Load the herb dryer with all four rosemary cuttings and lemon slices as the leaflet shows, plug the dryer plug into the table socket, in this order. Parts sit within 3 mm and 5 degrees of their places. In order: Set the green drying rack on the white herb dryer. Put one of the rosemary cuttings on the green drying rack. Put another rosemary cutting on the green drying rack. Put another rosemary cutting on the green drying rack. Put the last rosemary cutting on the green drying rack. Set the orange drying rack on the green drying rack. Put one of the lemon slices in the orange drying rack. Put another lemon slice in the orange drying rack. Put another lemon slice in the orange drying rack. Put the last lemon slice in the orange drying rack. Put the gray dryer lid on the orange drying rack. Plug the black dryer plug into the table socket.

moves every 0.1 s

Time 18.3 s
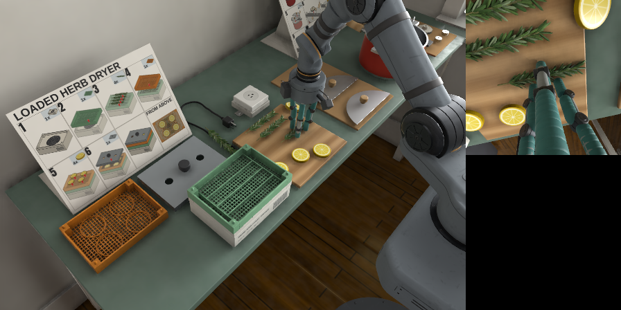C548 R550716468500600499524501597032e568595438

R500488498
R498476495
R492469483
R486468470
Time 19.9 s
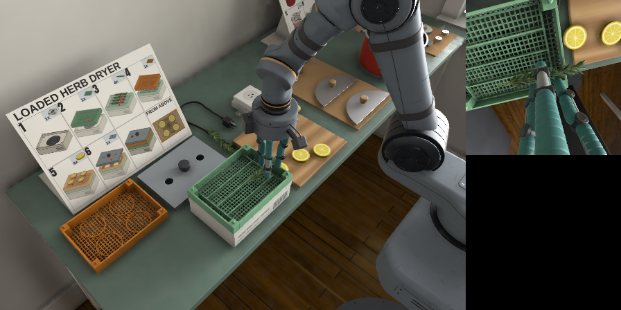C548 R520690406500600501524499597032e555571390

R481500462
R486500472
R493500485
hold
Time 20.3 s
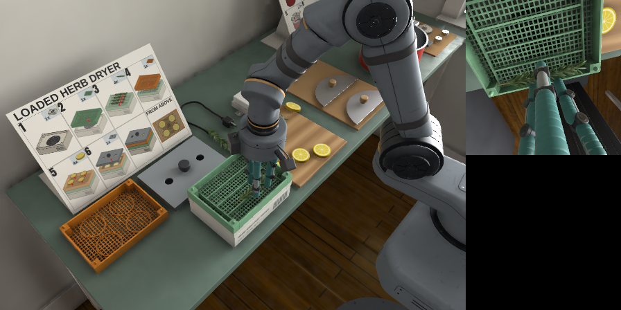C548 R514690393500600501524499597032e551571383

hold
hold
R499508501499499500500
R499516501
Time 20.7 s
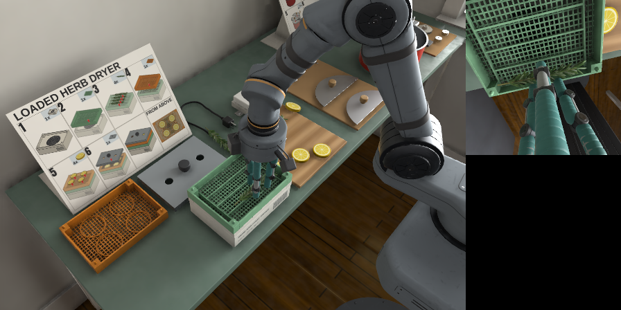C548 R514692394500600500523500597032e550572383

R500518501
R501515500
R502511499
R501508499
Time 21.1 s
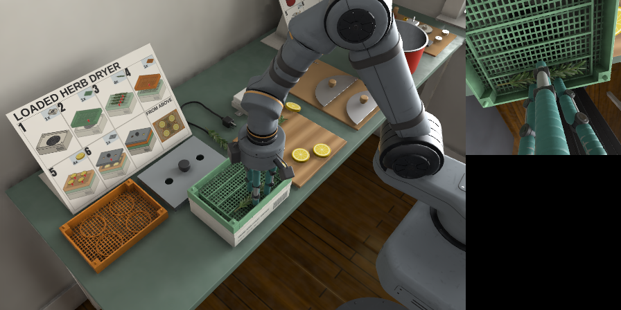C548 R514698394500600500523500597032e545575385

R500504500
R500501500500499500500
hold
hold
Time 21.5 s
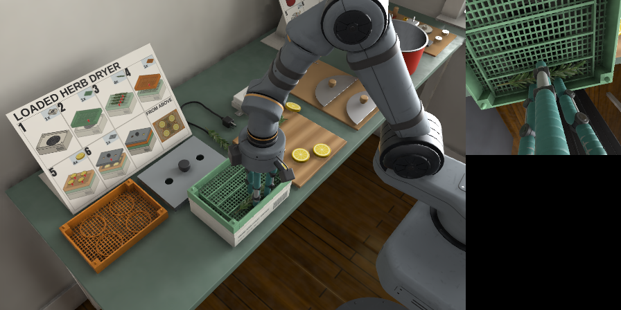C548 R514699393500600500522500598032e545575385

R500500500500500500504
hold
hold
hold
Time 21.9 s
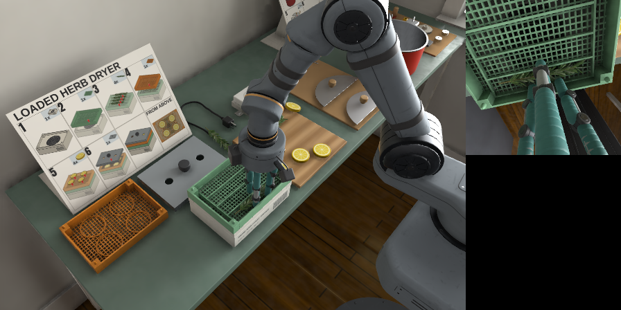C548 R514699394500600500522500598036e545575385

hold
hold
R500497500
R499494500
R497495503500501500500
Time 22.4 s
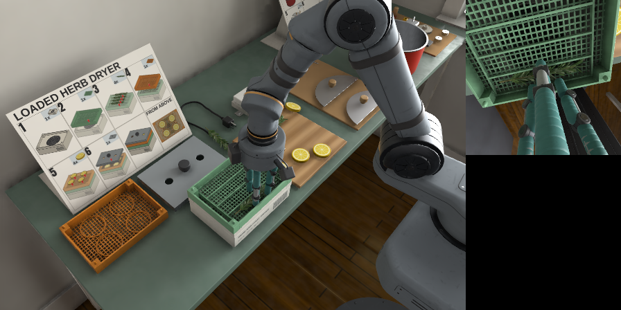C548 R514698394500600500522500597036e545574385

R495499506500502500500
R494501507500502500500
R494501506500502500500
R497503503
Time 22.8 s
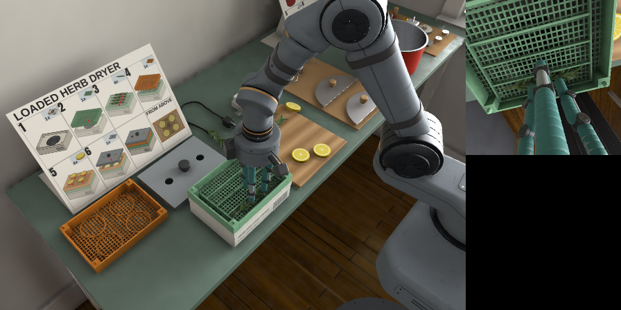C548 R512698396500600500525500597036e544575386

R499505501
R500503500
R501502499
R502502498500499500500
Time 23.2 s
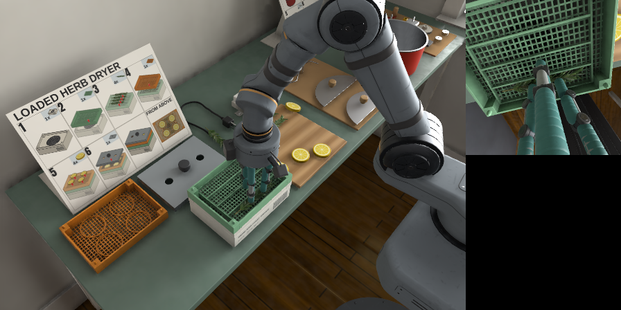C548 R512699396500600500525500597036e544576387

R502502496
R502502496500499500500
R502502497500498500500
hold
